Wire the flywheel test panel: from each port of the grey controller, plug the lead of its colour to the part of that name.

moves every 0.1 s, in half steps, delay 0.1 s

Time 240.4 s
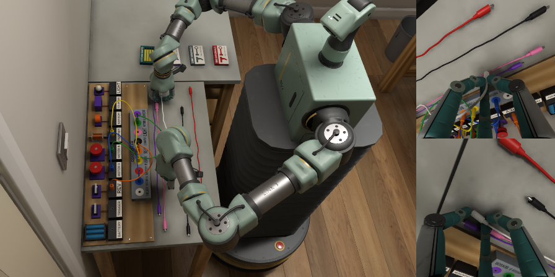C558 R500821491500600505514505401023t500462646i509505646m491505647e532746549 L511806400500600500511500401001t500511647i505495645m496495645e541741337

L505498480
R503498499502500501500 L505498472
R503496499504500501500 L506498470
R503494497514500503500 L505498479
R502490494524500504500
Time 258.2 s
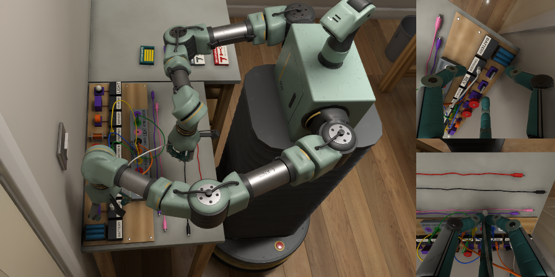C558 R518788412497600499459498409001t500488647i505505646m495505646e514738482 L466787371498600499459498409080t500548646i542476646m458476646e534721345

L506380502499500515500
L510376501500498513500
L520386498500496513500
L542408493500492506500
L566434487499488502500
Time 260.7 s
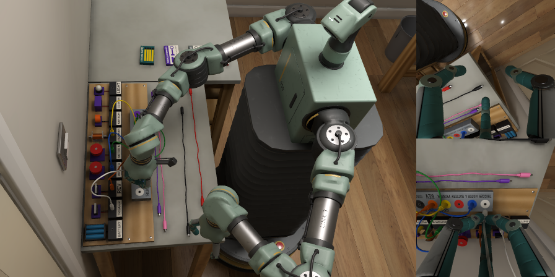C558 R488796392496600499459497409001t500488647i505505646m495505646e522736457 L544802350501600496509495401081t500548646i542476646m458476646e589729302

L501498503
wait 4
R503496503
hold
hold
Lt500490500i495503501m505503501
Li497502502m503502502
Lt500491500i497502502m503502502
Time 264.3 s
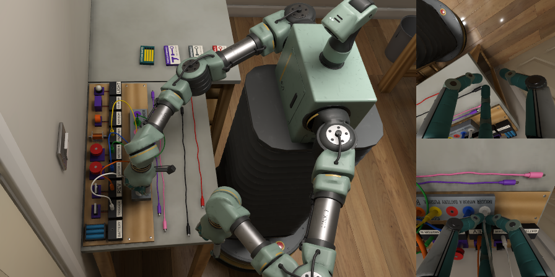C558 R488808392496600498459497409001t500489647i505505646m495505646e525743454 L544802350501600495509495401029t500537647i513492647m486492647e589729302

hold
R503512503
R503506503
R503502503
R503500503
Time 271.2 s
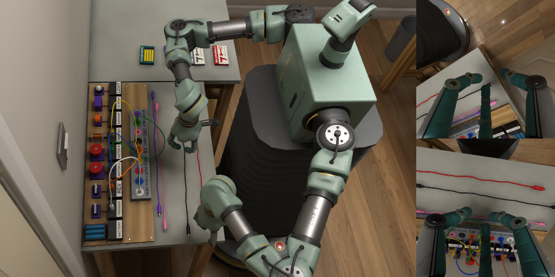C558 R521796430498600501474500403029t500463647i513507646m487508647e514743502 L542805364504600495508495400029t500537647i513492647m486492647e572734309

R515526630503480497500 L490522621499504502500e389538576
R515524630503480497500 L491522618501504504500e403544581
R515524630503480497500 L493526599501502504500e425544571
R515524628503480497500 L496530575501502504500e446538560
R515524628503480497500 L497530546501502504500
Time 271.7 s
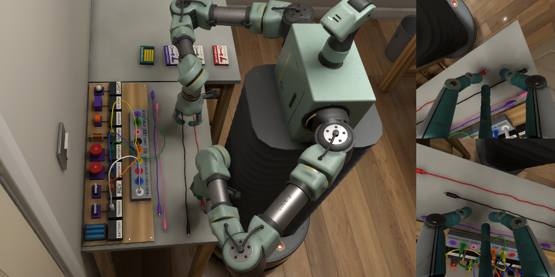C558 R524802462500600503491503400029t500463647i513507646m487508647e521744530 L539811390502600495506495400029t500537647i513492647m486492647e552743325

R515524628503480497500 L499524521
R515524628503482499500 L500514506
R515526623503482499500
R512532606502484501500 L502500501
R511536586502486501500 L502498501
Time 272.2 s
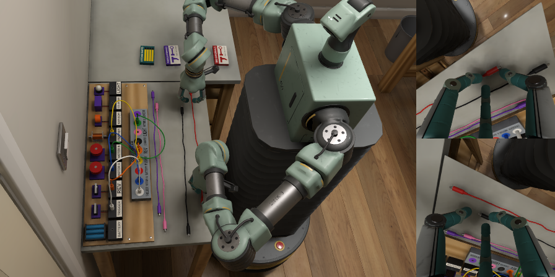C558 R527809490501600504506504400029t500463647i513507646m487508647e536742556 L539815393501600495505495400029t500537647i513492647m486492647e550745327

R507534555501492503500
R504528531501496503500
R502516511
hold
R502502501
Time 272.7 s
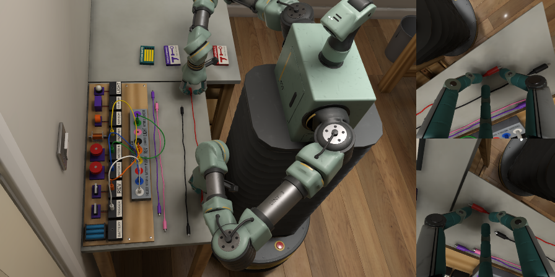C558 R528814498500600505509505401029t500463647i513507646m487508647e542743562 L539815393501600495505495400029t500537647i513492647m486492647e550745327

R503500499
hold
hold
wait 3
R501498496 L501500498
hold
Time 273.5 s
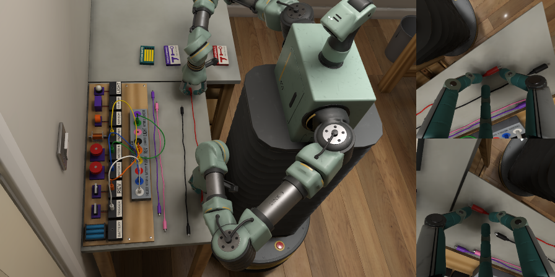C558 R528815497500600505509505401029t500463647i513507646m487508647e542744562 L539815393501600495505495400029t500537647i513492647m486492647e551745327

hold
L503498499
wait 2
L503504497
L503510497499500502500
L503518497
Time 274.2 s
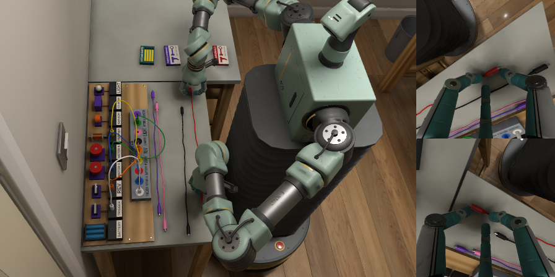C558 R528815497500600505509505401029t500463647i513507646m487508647e542744562 L539816393500600495505495400029t500537647i513492647m486492647e551746327

L503520497
L503520497
L503516499
L503510499
L502506501
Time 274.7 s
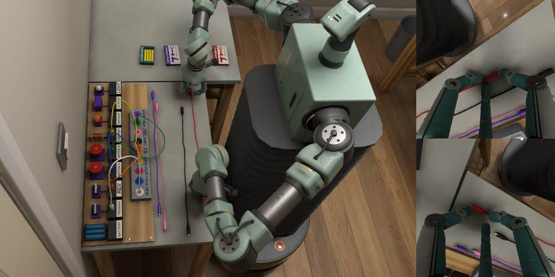C558 R528815497500600505509505401029t500463647i513507646m487508647e542744562 L539820392500600495505495400029t500537647i513492647m486492647e552749327

hold
hold
hold
hold
L503498499
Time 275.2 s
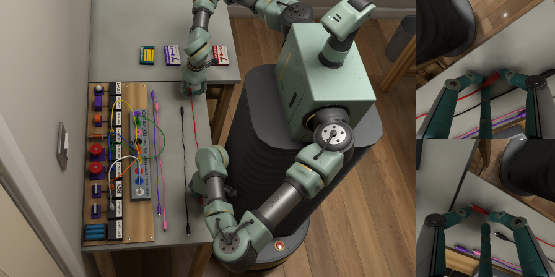C558 R528815497500600505509505401029t500463647i513507646m487508647e542744562 L539821392500600495505495400029t500537647i513492647m486492647e552749327

hold
hold
Li496502500m504502500
hold
Li496502500m504502500
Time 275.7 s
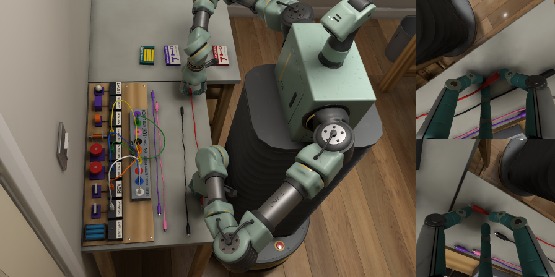C558 R528815497500600505509505401029t500463647i513507646m487508647e542744562 L539821392500600495505495400026t500537647i511494647m489494647e552749327

hold
hold
hold
hold
hold
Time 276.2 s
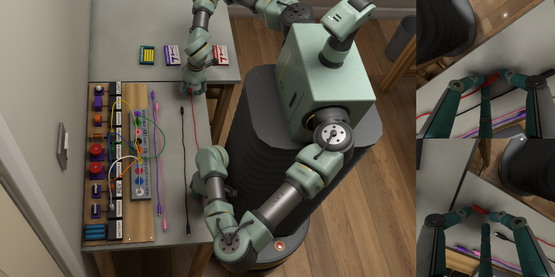C558 R528815497500600505509505401029t500463647i513507646m487508647e542744562 L539821392500600495505495400023t500537647i509495647m491495647e552749327

hold
L502496501492500499500
L502494501484500499500
L501490504471500498500
L500488506461500497500
L499488508454500497500
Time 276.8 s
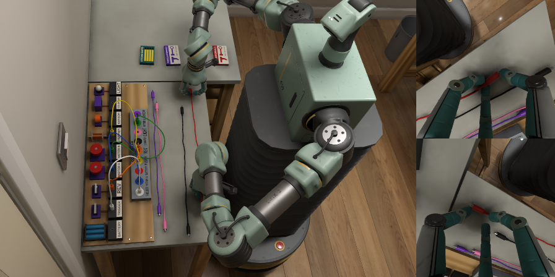C558 R528815497500600505509505401029t500463647i513507646m487508647e542744562 L539820392501598480505480402023t500537647i509495647m491495647e544747336

L501488509454500499500
L502492507454500499500
L502494505454500499500
L502496505453500496500
L502496505454500497500
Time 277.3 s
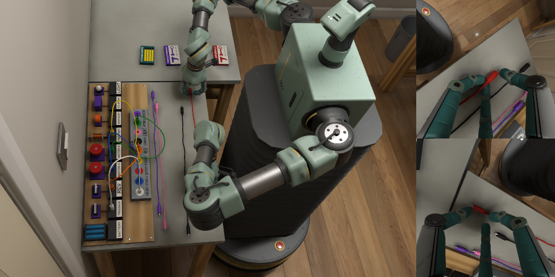C558 R528815497500600505509505401029t500463647i513507646m487508647e542744562 L539818393502585447504447415023t500537647i509495647m491495647e530743359

L502498507454500497500
L501498504456500498500
L501498504463500498500
L501496503471500498500
L502498501483500500500
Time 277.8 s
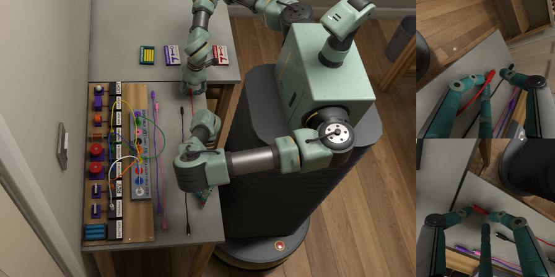C558 R528815497500600505509505401029t500463647i513507646m487508647e542744562 L539817394504564424503423436023t500537647i509495647m491495647e525743380

L503498499
L503498497498500499500
hold
hold
Lt500495500i496502499m504502499
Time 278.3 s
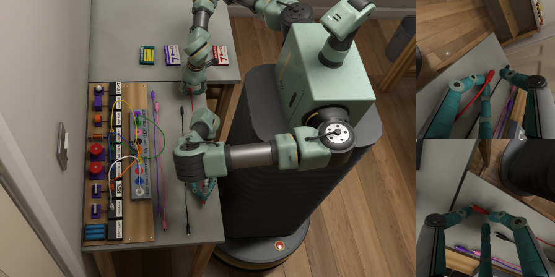C558 R528815497500600505509505401029t500463647i513507646m487508647e542744562 L539817393504561421503421439023t500537647i509495647m491495647e525743382

Lt500496503
Lt500496502
Lt500496502i497502499m503502499
Lt500496502i499501499m501501499
Lt500495501
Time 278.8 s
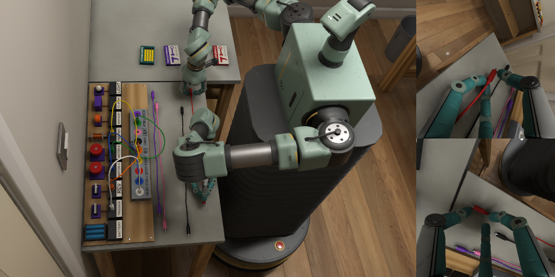C558 R528815497500600505509505401029t500463647i513507646m487508647e542744562 L539817393504562421503421439014t500531649i506497646m494497646e525743382

Lt500493500
Lt500491499
Lt500491499
Lt500491499
Lt500490498
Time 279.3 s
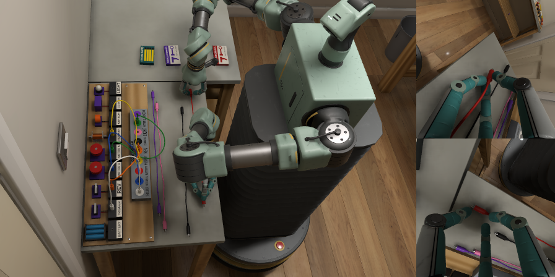C558 R528815497500600505509505401029t500463647i513507646m487508647e542744562 L539817393504562421503421439006t500520650i506496646m494497646e525743382

Lt500489496i499501499m502501499
Lt500486494i498502499
Lt500493497i501501500m499501500
L502494501504500501500t500491496i493506496m506506496
L502488505510500501500t500489495i487509491m513509491
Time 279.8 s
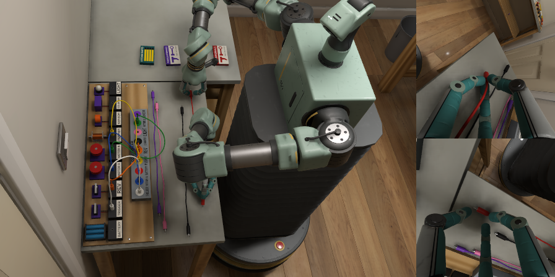C558 R528815497500600505509505401029t500463647i513507646m487508647e542744562 L539817394504562422503421438003t500512647i506495646m494495646e525743382

L501478509520500503500t500486493i484511488m516511488
L502470513529500502500t500485492i486510490m514510490
L499466515537500502500
R501496496 L499468516544500502500
R502496494 L497472514546500503500
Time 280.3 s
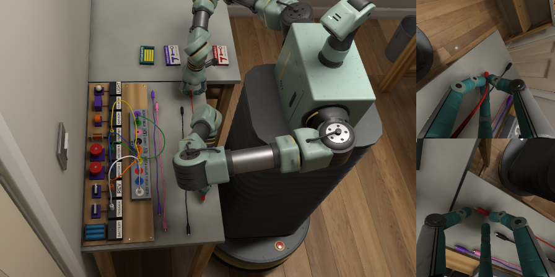C558 R528815497500600505509505401029t500463647i513507646m487508647e542744562 L539813397503576435504435424001t500512647i505495646m495496645e526739370

R503496492 L498478512546500503500
R503498491500498500500 L498482512546500503500
R504498489 L498484512547500504500
R504498489 L497484509547500504500
R504498489 L497484509547500504500
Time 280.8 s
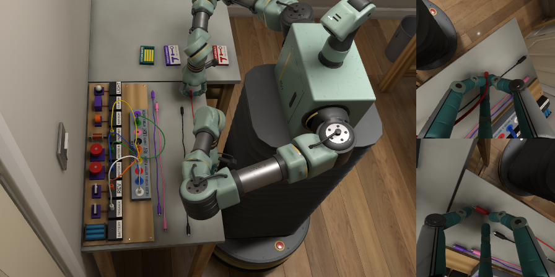C558 R528815496500600505510505401029t500463647i513507646m487508647e541744560 L538809401501594466505466406001t500512647i505495646m495496645e533741350

R503498491 L497486509544500502500
R503498492 L499488508542500502500
L499490508534500501500
L501492504525500502500
L501494503
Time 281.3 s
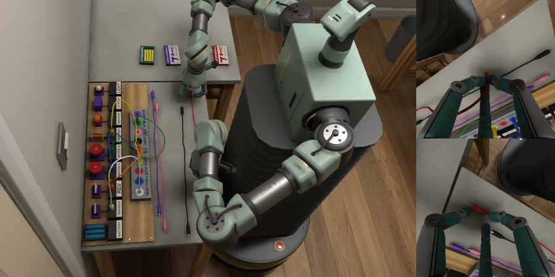C558 R528815494500600505510505401029t500463647i513507646m487508647e540745559 L537807404500600498505498400001t500512647i505495646m495496645e543746336

hold
hold
L502498501
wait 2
R503502503499498502500
R504510506499496502500
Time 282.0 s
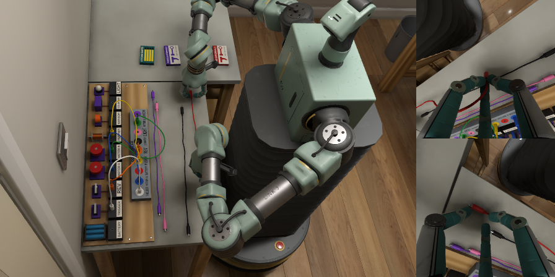C558 R528815494500600505510505401029t500463647i513507646m487508647e540745560 L537806404500600500505500400001t500512647i505495646m495496645e544746335

R504518508499494502500
R504522506
R503520503500496500500
R502514501
R503510499
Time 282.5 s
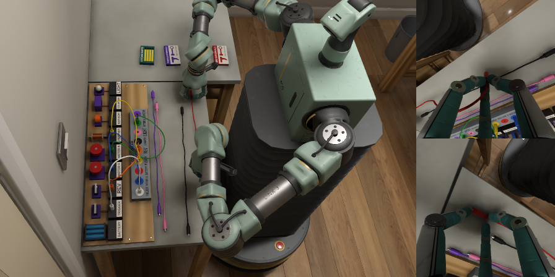C558 R529819495499600504513504401029t500463647i513507646m487508647e541747560 L537806404500600500505500400001t500512647i505495646m495496645e544746335

R501506498
hold
R502500501
hold
hold
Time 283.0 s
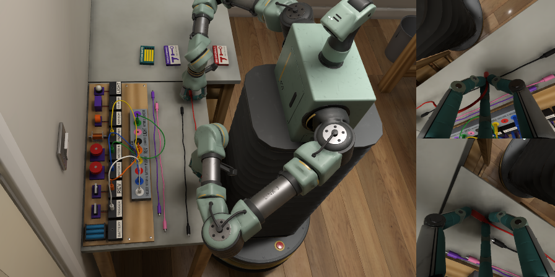C558 R528821495499600505514505401030t500462647i513507646m487508647e542747560 L537806404500600500505500400001t500512647i505495646m495496645e544746335

R502498501
R501498503
hold
hold
hold
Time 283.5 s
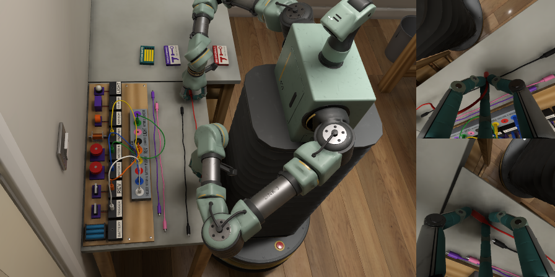C558 R528821496499600504514505401029t500462647i513507646m487508647e542747561 L537806404500600500505500400001t500512647i505495646m495496645e544746335

hold
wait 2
Ri496498500m504498500
hold
Rm504498500
Ri497499500
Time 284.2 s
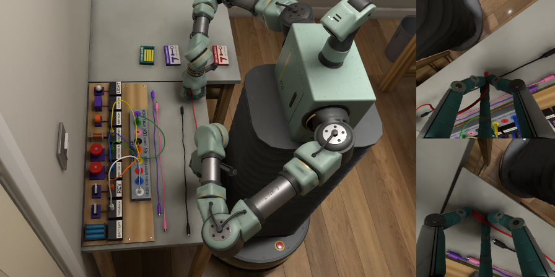C558 R528821496499600504514504401024t500462647i510506646m490506647e542747561 L537806404500600500505500400001t500512647i505495646m495496645e544746335

Rm501499500
Rm501499500
Ri498499500m502498499
Ri498498500m503497499
Ri497498500m504497498
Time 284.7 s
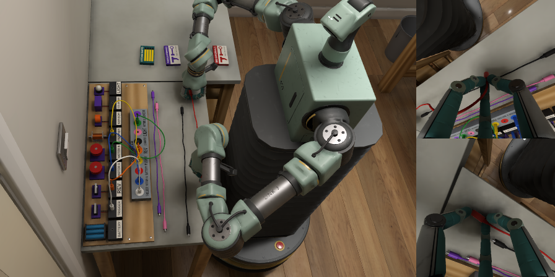C558 R528821496499600504514504401023t500462647i509505647m491505647e542747561 L537806404500600500505500400001t500512647i505495646m495496645e544746335

Ri497498499
Rm504499498
Ri498500498m503500498
hold
Ri501501500m497502501
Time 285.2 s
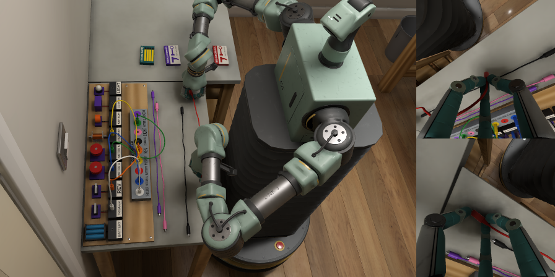C558 R528821496499600504514504401020t500462647i507504646m494504645e542747561 L537806404500600500505500400001t500512647i505495646m495496645e544746335

Ri502502501m496502503 L502498494
Ri501501501m497501502 L503498484
Rm499500500 L504498476
Rm501499499 L505498480
hold
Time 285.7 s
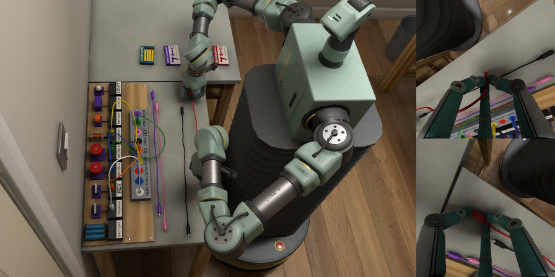C558 R528821496499600504514504401023t500462647i509506647m491505647e542747561 L537806401500600500505500400001t500512647i505495646m495496645e547746332

hold
hold
R502498501502500501500 L503498492
R503496499504500501500 L503498486
R503494497514500503500 L505498487
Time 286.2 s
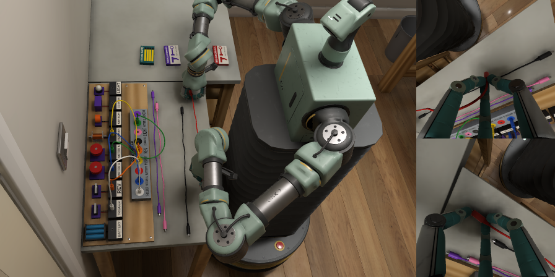C558 R528821496499600505514505401023t500462647i509506647m491505647e542747560 L537807400500600500505500400001t500512647i505495646m495496645e547746331

R502490494524500504500
R502488494535500503500
R501488492540500505500 L501498498
R503490492544500507500
R503492492544500507500e427476393
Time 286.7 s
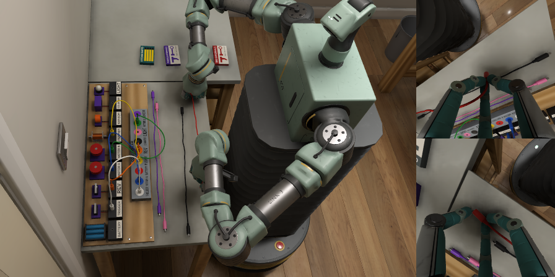C558 R528819495496595530513530405023t500462647i509506647m491505647e529746546 L537807399500600500505500400001t500512647i505495646m495496645e548745330

R504494493544500507500e432472384
R502494494544500507500
R502496494544500507500
R502498494544500507500e463492386
R504498495544500507500e468488383
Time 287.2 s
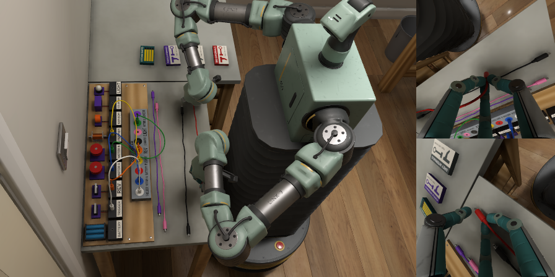C558 R528818495492580560511560421023t500462647i509506647m491505647e517742521 L537807399500600500505500400001t500512647i505495646m495496645e548745330

R504496495542500506500
R501496496534500505500
R501496496526500505500
hold
R502498501506500500500
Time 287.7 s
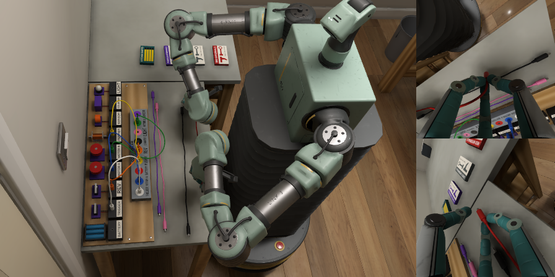C558 R528817494489562578508578438023t500462647i509506647m491505647e513741502 L537807399500600500505500400001t500512647i505495646m495496645e548745330

hold
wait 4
R503500503
hold
hold
hold
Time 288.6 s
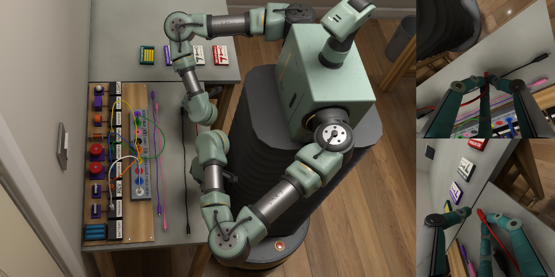C558 R529817495489562578509579439023t500462647i509506647m491505647e514741502 L537807399500600500505500400001t500512647i505495646m495496645e548745330

Rt500508500i496498498m504498499
Rt500504502
Rt500504502
Rt500504502
hold
